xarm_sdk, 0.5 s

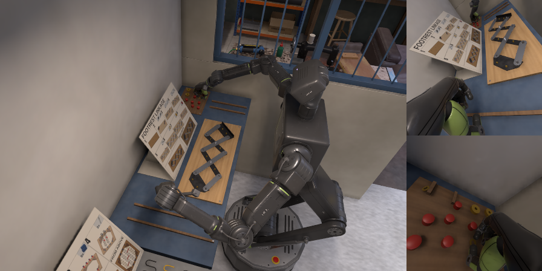R 551 -497 802, 0 0 -100, 93 -38 0, 3, tips 18 33 106, 18 59 107, 7 44 67, -10 40 60, -21 40 54. L 490 338 920, 0 0 -100, -38 93 0, 18, tips 17 -24 106, 17 -70 108, 6 -43 74, -10 -40 66, -21 -39 60. Base. Camera 270 936 1950, 12 -69 -71, -98 -21 4
right.set_servo_cartesian([550.6, -496.9, 801.6, -179.9, 0.0, 67.9])
right.set_gripper_position(24)
right.move_thumb(17.6, 33.5, 106.2)
right.move_index(18.3, 58.7, 107.3)
right.move_middle(6.8, 43.6, 67.3)
right.move_ring(-9.7, 40.0, 59.7)
right.move_little(-21.2, 39.5, 54.4)
left.set_servo_cartesian([489.7, 338.4, 920.2, 179.9, -0.3, -157.9])
left.set_gripper_position(156)
left.move_thumb(16.6, -24.1, 106.3)
left.move_index(16.8, -70.5, 107.6)
left.move_middle(6.4, -43.1, 73.9)
left.move_ring(-9.9, -40.0, 65.9)
left.move_little(-21.2, -38.8, 59.8)
base.move(0.0, 0.0, 0.0)

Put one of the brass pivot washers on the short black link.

right.set_servo_cartesian([551.4, -495.3, 848.8, -179.8, 0.0, 67.9])
right.set_gripper_position(1)
right.move_thumb(17.5, 35.7, 105.6)
right.move_index(18.6, 55.1, 105.8)
right.move_middle(6.8, 44.6, 64.9)
right.move_ring(-10.6, 41.7, 58.0)
right.move_little(-21.2, 40.5, 52.3)
left.set_servo_cartesian([489.6, 338.2, 920.4, 179.9, -0.2, -157.9])
left.set_gripper_position(157)
left.move_thumb(16.4, -23.3, 106.0)
left.move_index(16.7, -71.0, 107.7)
left.move_middle(6.4, -43.1, 74.0)
left.move_ring(-10.0, -40.4, 65.4)
left.move_little(-20.9, -38.7, 59.8)
